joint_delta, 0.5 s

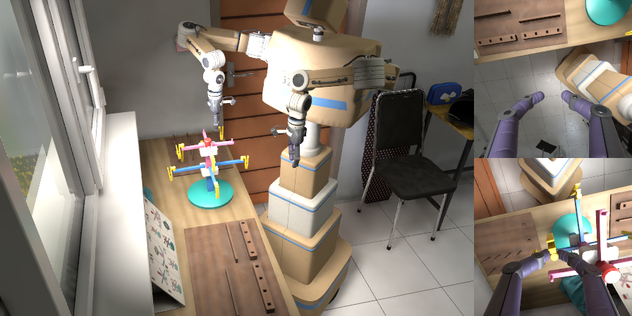R joints 110 55 -116 138 -74 0 133, 270 -314 294, 0 2 -100, 79 61 2, 6, tips 0 -10 145, 0 13 146. L joints 114 12 -109 106 -70 18 -132, 356 119 349, 0 0 -100, -72 -70 0, 27, tips 0 22 146, 0 -22 147. Torso joints 607. Base. Camera 1419 688 1177, -65 -51 -57, -61 79 -1

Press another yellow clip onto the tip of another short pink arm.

R501326562482521550663494t500530482i500457468 L501499501501499500502501t500500500i500500500
